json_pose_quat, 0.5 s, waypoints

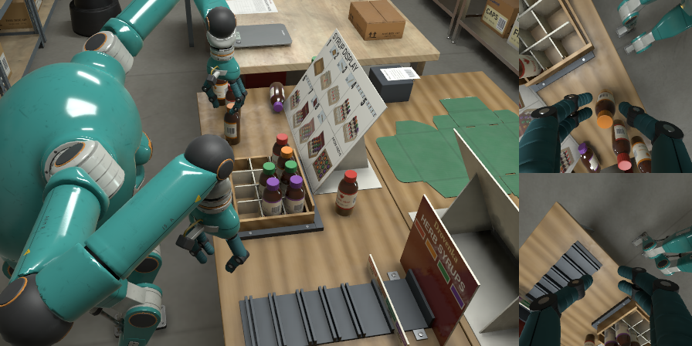R 311 -398 192, 0 0 -100, -76 66 0, 35, tips 0 -27 146, 12 25 147, -12 25 146. L 383 142 155, 0 -1 -100, -84 54 -1, 36, tips 0 27 145, 12 -26 147, -12 -26 146. Base. Camera 291 -908 856, 13 73 -67, 99 -17 1
{"right": {"position": [0.311, -0.398, 0.192], "rotation": [0.002, -0.415, 0.910, 0.000], "gripper": 0.035, "thumb": [0.000, -0.027, 0.146], "index": [0.012, 0.025, 0.147], "middle": [-0.012, 0.025, 0.146]}, "left": {"position": [0.383, 0.142, 0.155], "rotation": [0.001, 0.480, -0.877, 0.005], "gripper": 0.036, "thumb": [0.000, 0.027, 0.145], "index": [0.012, -0.026, 0.147], "middle": [-0.012, -0.026, 0.146]}, "base": [0.000, 0.000, 0.000]}

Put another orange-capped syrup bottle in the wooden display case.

{"right": {"position": [0.310, -0.398, 0.191], "index": [0.012, 0.025, 0.146]}, "left": {"position": [0.403, 0.176, 0.141], "rotation": [0.001, 0.481, -0.877, 0.004], "index": [0.012, -0.026, 0.146]}}
